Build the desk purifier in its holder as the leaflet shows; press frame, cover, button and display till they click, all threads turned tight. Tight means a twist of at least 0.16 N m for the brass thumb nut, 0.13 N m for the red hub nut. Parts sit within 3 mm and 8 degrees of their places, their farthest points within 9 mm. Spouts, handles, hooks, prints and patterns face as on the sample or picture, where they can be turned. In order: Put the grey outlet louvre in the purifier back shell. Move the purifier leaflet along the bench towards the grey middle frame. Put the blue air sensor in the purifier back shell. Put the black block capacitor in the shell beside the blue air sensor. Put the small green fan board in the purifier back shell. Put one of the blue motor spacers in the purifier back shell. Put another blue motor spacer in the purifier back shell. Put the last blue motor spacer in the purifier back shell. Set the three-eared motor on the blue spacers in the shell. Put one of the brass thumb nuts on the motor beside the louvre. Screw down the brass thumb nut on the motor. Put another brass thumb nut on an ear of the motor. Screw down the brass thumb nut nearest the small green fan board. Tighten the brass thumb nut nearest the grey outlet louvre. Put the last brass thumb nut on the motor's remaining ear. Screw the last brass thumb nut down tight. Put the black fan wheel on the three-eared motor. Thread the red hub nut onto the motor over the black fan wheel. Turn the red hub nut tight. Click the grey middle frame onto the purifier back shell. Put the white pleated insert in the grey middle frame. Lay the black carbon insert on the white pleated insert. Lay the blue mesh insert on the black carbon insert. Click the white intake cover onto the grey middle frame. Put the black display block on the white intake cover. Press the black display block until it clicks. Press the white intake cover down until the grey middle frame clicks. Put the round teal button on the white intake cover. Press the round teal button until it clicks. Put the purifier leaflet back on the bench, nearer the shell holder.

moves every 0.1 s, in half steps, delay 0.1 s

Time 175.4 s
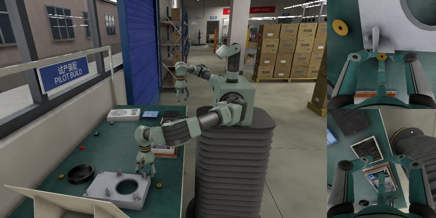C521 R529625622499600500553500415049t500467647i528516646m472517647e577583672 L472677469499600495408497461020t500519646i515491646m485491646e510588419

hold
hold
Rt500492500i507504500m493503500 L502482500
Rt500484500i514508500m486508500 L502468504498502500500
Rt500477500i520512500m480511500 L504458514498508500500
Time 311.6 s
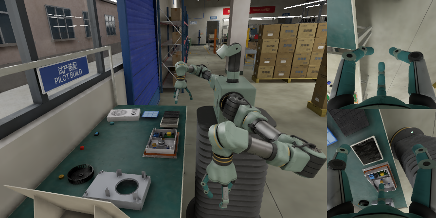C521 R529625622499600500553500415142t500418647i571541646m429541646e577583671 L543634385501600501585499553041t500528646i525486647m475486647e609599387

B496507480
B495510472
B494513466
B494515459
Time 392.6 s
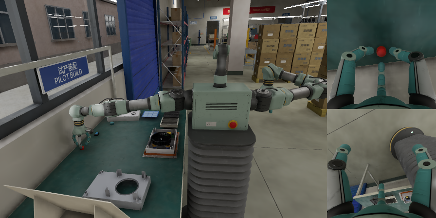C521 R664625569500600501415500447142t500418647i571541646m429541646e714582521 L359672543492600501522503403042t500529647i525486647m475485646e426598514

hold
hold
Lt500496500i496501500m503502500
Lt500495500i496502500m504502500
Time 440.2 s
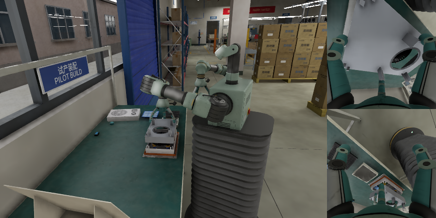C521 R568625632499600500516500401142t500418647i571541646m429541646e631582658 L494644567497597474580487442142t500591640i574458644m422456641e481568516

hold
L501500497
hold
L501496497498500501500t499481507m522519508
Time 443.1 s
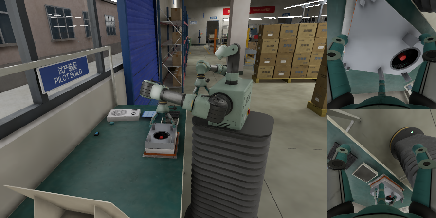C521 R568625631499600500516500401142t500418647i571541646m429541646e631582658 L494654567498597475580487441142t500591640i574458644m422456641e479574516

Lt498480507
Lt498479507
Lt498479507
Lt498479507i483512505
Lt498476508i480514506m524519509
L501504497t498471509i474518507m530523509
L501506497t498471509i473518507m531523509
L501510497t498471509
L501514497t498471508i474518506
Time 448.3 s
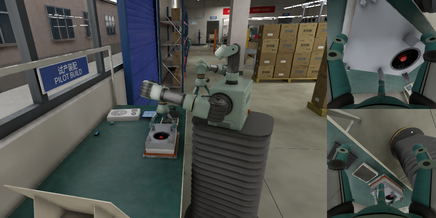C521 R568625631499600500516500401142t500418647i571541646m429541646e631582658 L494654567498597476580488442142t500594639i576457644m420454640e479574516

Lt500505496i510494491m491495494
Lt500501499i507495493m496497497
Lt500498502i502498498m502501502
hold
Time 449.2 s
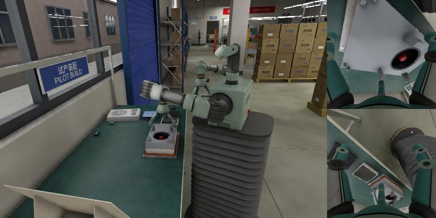C521 R568625631499600500516500401142t500418647i571541646m429541646e631582658 L494654567498597476580487442142t500599636i586450635m414451636e479574516

L499438491500500500500
L498432480500494500500
L495440455503476501500
L490450427507458500500
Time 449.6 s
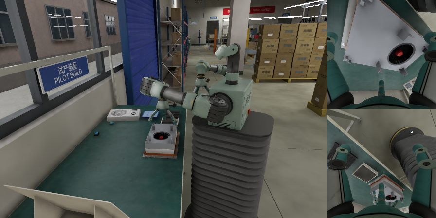C521 R568625631499600500516500401142t500418647i571541646m429541646e631582658 L494646566498597476580487442142t500599636i586450635m414451636e480569514

L483462399509440499500
L480468382510432501500
L481470375510426501500
L483470374509426504500
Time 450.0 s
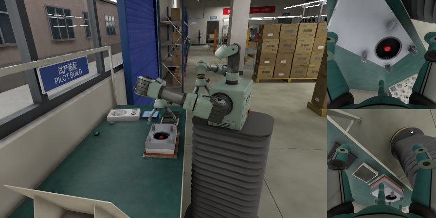C521 R568625631499600500516500401142t500418647i571541646m429541646e631582658 L492640556503598480592489461142t500599636i586450635m414451636e474566497

L483470374509426504500
L483470374507426505500
L482472372507426505500
L483472371506426506500
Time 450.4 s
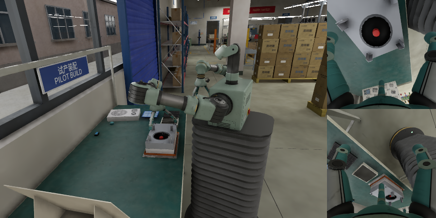C521 R568625631499600500516500401142t500418647i571541646m429541646e631582658 L489635533508599489600493506142t500599636i586450635m414451636e471566471

L483472371506426506500
L484472373504426507500
L483472374503426510500
L484472376503426510500
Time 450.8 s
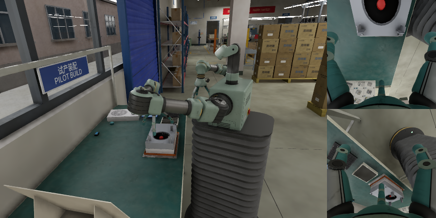C521 R568625631499600500516500401142t500418647i571541646m429541646e631582658 L486630512508600496588495547142t500599636i586450635m414451636e476568445

L484472376502428511500
L487472381501430509500
L488478399500442507500
L492482422499454505500
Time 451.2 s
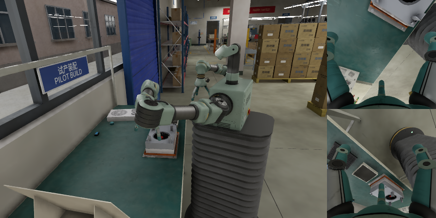C521 R567625631499600500516500401142t500418647i571541646m429541646e631582658 L483626492503600500562498578142t500599636i586450635m414451636e486572422

L495488455
L499492478498486501500
hold
L502498499
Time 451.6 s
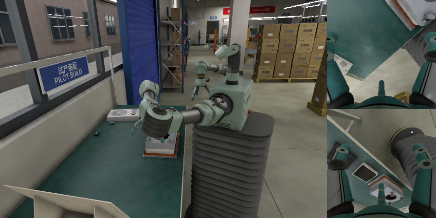C521 R567625631499600500516500401142t500418647i571541646m429541646e631582658 L481624482500600500545500589142t500599636i586450635m414451636e492575414

hold
hold
B500499504
B500497515
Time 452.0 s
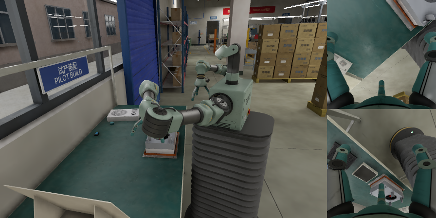C521 R567625631499600500516500401142t500418647i571541646m429541646e631582658 L481624482501600500544500590142t500599636i586450635m414451636e492575414

B500494532
B501490549
B501488561
B501486569
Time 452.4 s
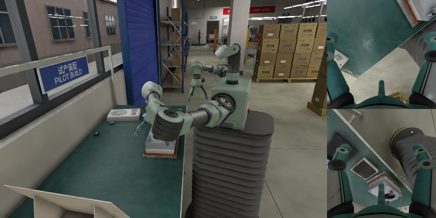C521 R557624630499600500526500403142t500418647i571541646m429541646e620582662 L487624473501600500535500594142t500599636i586450635m414451636e502575408

B501486573
B502486572
B501487565
B501489553
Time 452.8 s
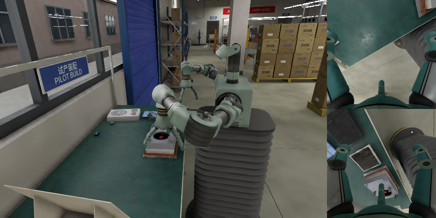C521 R537625626499600500545500411142t500418647i571541646m429541646e593582670 L500624458501600500516500599142t500599636i586450635m414451636e528575397

B500492539
B501496522
hold
hold
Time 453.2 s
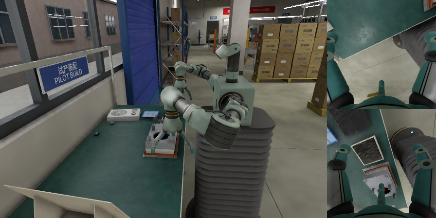C521 R528625622500600500553500415142t500418647i571541646m429541646e576582671 L507624452500600500506500600142t500599636i586450635m414451636e544575393

hold
hold
hold
R492512499500496500500
R479528496500490500500
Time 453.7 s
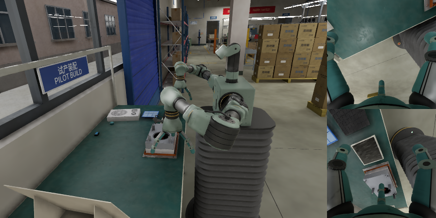C521 R528625622499600500553500415142t500418647i571541646m429541646e576582671 L507624452501600500506500600142t500599636i586450635m414451636e544575393

R459556493500480500500
R441578493500472500500
R428598491502464500500
R422606489502462500500
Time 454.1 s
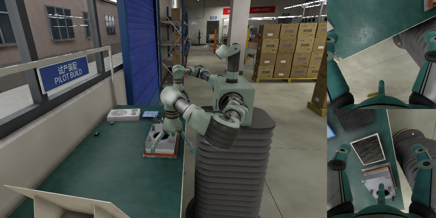C521 R523632621500600500560500420142t500418647i571541646m429541646e572584671 L507624452501600500506500600142t500599636i586450635m414451636e544575393

R424608489502460500500
R432600490500464500500
R453582494500474502500
R473564497
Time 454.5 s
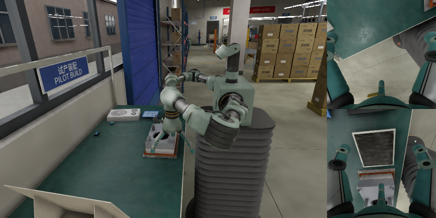C521 R510650620501600500576500435142t500418647i571541646m429541646e561591667 L507624452501600500506500600142t500599636i586450635m414451636e544575393

R490546499500494502500
R498536500
R502522500
hold
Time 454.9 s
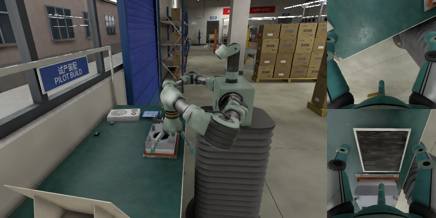C521 R506659619501600500580500440142t500418647i571541646m429541646e558595666 L507624452501600500506500600142t500599636i586450635m414451636e544575393

hold
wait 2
Rt500498499i501501500m499501500
Rt500491495i508505496m492504496
Rt500482488i516509489m484509489
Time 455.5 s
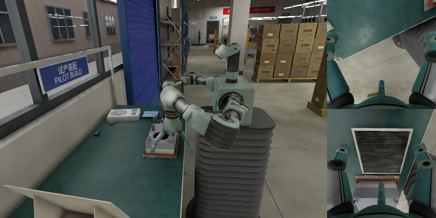C521 R506661619500600500580500440142t500418647i571541646m428541646e558596666 L507624452501600500506500600142t500599636i586450635m414451636e544575393

Rt500477484i521512485m479512485
Rt500481485i518510486m483510486
Rt500490491
hold
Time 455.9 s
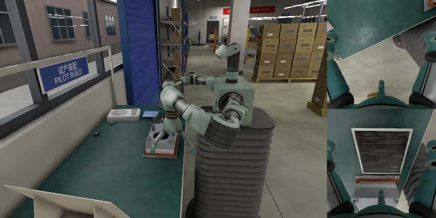C521 R506661619500600500580500440142t500397633i589551635m411551635e558596666 L507624452501600500506500600142t500599636i586450635m414451636e544575393

Rm498501498
hold
R504508501t500508507i492495505m508495505
R504526503t500512510i488493508m512493508
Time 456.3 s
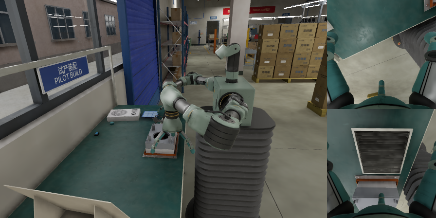C521 R506661619500600500580500440142t500391627i595555629m405555629e558596666 L507624452501600500506500600142t500599636i586450635m414451636e544575393

R504544503500502502500m510494507
R504552503i497498501
R504544501t500501500i497499502m501500501
R502528500t500503501i494497504m505498503
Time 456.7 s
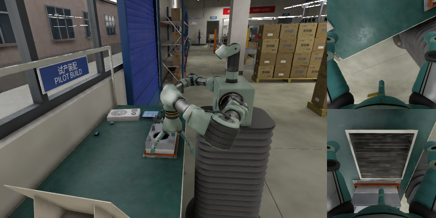C521 R507668620500600501580500440142t500403637i585549636m416548637e559598666 L507624452501600500506500600142t500599636i586450635m414451636e544575393

Rt500501501i499500501m501499501
Rt500504502i497498502m505497503
Rt500504504i496498504m504497504
Rt500510507i492495507m508495507
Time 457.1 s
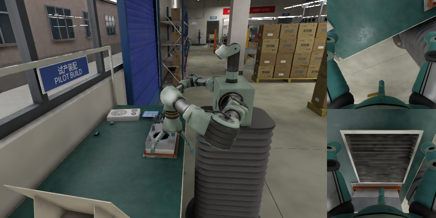C521 R506670620500600501580501440142t500406638i581547639m419547639e559600666 L507624452501600500506500600142t500599636i586450635m414451636e544575393

Rt500509506i491495506m508496506
Rt500511505i489494505m510494505
Ri496497502m511494503
Rt500496498i501500500m509495502
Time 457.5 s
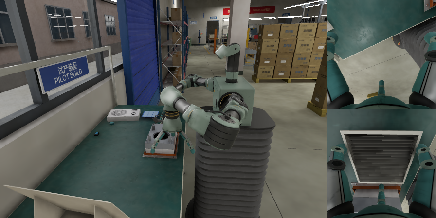C521 R507670620500600501580501440142t500415644i573544644m429541646e559600666 L507624452501600500506500600142t500599636i586450635m414451636e544575393

Ri503500499m511494500
Rt500501500i497497502m503498502
Rt500510504i488492505m508495502
Rt500514506i484490507m511494502
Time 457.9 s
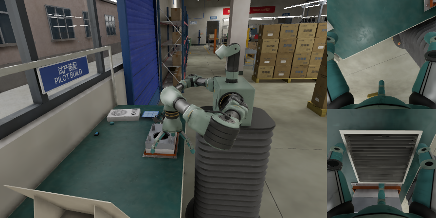C521 R507670620500600501580501440142t500413643i574543644m438536648e559600666 L507624452501600500506500600142t500599636i586450635m414451636e544575393

hold
hold
hold
hold
R502480498
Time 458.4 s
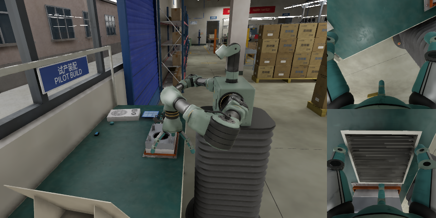C521 R506670620499600501580501440142t500415645i572543646m440534648e559600666 L507624452501600500506500600142t500599636i586450635m414451636e544575393

R501458490
R496430466e473466491
R490412437
R485398409
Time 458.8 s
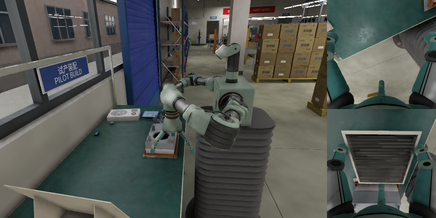C521 R506665619500600501580501439142t500415645i572543646m440535648e558598666 L507624452501600500506500600142t500599636i586450635m414451636e544575393

R480388390
R477384380t500510503i488490505m511494502
R479384378
R478390374
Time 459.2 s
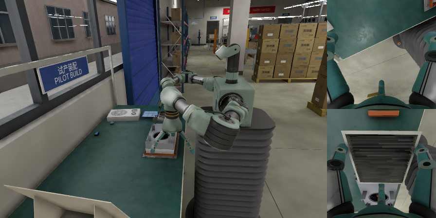C521 R502646600499600501580501440142t500415645i572543646m440535648e545590659 L507624452501600500506500600142t500599636i586450635m414451636e544575393

R478400370
R476428358
R473458348
R472492340
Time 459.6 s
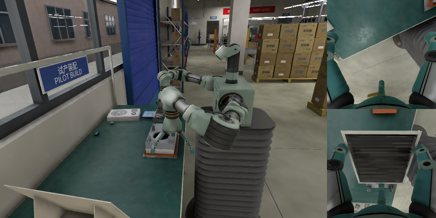C521 R498631578500600501580501439142t500415645i572543646m440535648e528581644 L507624452501600500506500600142t500599636i586450635m414451636e544575393

R472512338
R473524344
R476528356
R483532393
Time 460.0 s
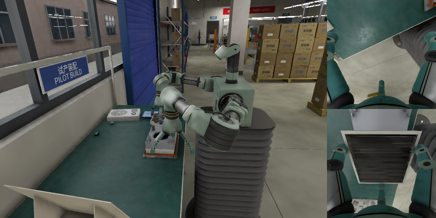C521 R493633552500600501580501440142t500415645i572543646m440535648e513581622 L506624451501600500506500600142t500599636i586450635m414451636e544575393

R490536433
R496536470
R501532492
R502522500
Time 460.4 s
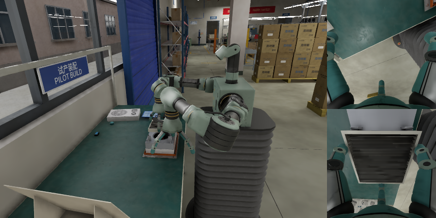C521 R491638540500600501580501439142t500415645i572543646m440535648e507585608 L507624451501600500506500600142t500599636i586450635m414451636e544575393

R502510502
hold
Rt500509503i489490504m512493502
hold
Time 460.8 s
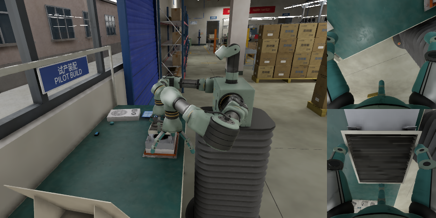C521 R491641540500600501580501439142t500415645i572543646m440535648e507587608 L507624451501600500506500600142t500599636i586450635m414451636e544575393

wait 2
Ri488492505m510494502
hold
R502496504
hold
R503496506
hold
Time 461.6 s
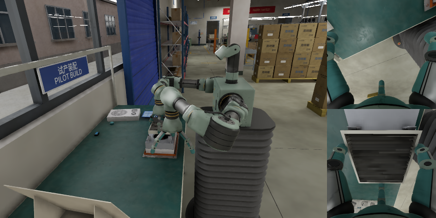C521 R491641540500600501580501440142t500414644i573542645m441534648e507587608 L507624451501600500506500600142t500599636i586450635m414451636e544575393

hold
R502498502
hold
R504500501
R504506501502500502500
R506510501
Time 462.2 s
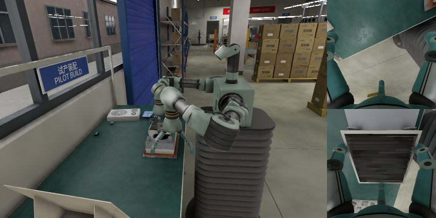C521 R491641540500600501580501440142t500414644i573542645m441534648e507587608 L507624451501600500506500600142t500599636i586450635m414451636e544575393

R506512501
R504512501
R504512501
R502512502
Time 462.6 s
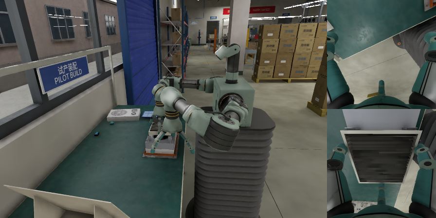C521 R492643540499600502580502440142t500414644i573542645m441534648e507588608 L507624451501600500506500600142t500599636i586450635m414451636e544575393

R502512502
R502512502
R502514502
R502514502
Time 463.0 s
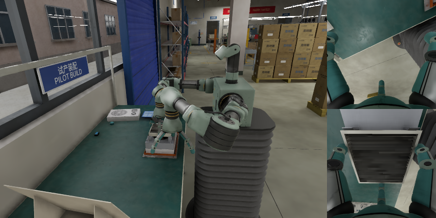C521 R492645540499600502580502440142t500414644i573542645m441534648e507590608 L507624451501600500506500600142t500599636i586450635m414451636e544575393

R502514502
R502512502
R502512502
R502512502
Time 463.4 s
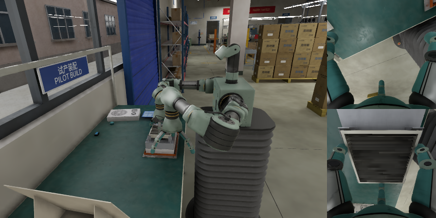C521 R492648540499600502580502440142t500414644i573542645m441534648e507592608 L507624451501600500506500600142t500599636i586450635m414451636e544575393

R502512502
R502512502
R504512501
R504512501
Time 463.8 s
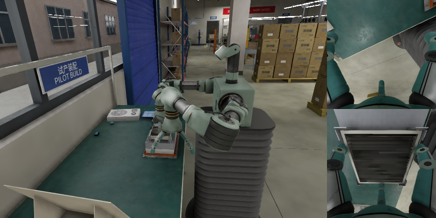C521 R491651540499600502580502440142t500414644i573542645m441534648e507593608 L507624451501600500506500600142t500599636i586450635m414451636e544575393

R504510501t501510504m509493502
R502506502
hold
hold
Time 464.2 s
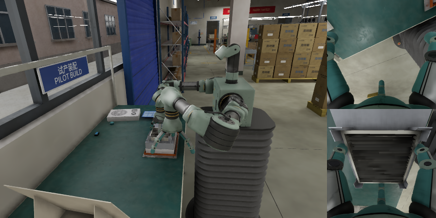C521 R492653540499600502580502440142t500414645i572542645m440534648e507595608 L507624451501600500506500600142t500599636i586450635m414451636e544575393

hold
Rt501506502i493495503m506496501
Rt500501500i499499500m501499500
Rt500499500i501501499m499501500
Rt500498499i502501498m498501500
Rt500497498i503501498m497502500
Rt500495497i506503496m492505499
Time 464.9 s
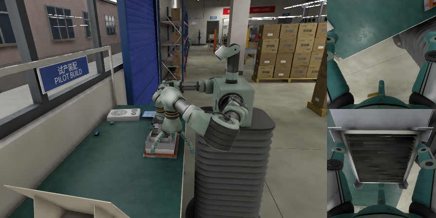C521 R492653540499600502580502440142t500412644i574543644m439535648e507595608 L507624451501600500506500600142t500599636i586450635m414451636e544575393

Rt500491494i511506492m482511492
Rt500495496i508504494
Rt500498498i503501498m489507493
Ri499499501m494503496
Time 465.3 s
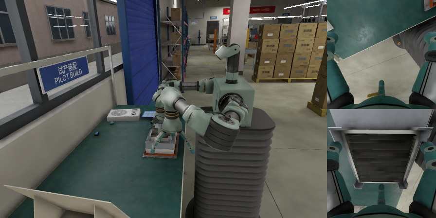C521 R492653540499600502580502440142t500405639i581547639m427542645e507595608 L507624451501600500506500600142t500599636i586450635m414451636e544575393

Rt500501501m497502498
hold
hold
hold
R502478502
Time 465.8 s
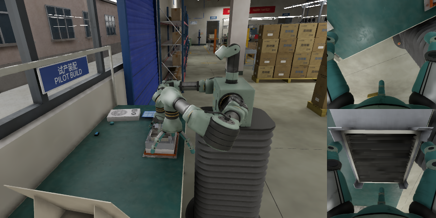C521 R492653540499600502580502440142t500405639i582547639m418547639e507595608 L507624451501600500506500600142t500599636i586450635m414451636e544575393

R502456504t500498498i502501499m498501498
R503434510
R507432525500504500500
R514450561500512500500
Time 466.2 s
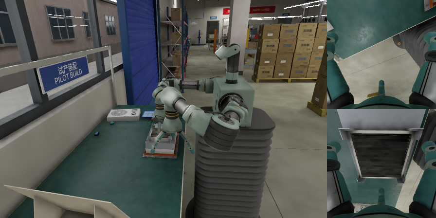C521 R492647541499600502580502439142t500404638i583548638m417548638e507591608 L507624451501600500506500600142t500599636i586450635m414451636e544575393

R521476602500524500500
R523500640500534500500e554518626
R528514660498538500500
R529520668498540500500
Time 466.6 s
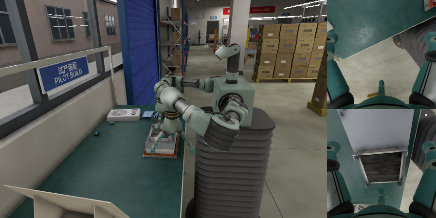C521 R494642554499600502573502432142t500403637i583548638m417548637e512588621 L507624451501600500506500600142t500599636i586450635m414451636e544575393

R531522667500540500500
R531520666500540500500
R531518666500540498500
R529518668500540498500
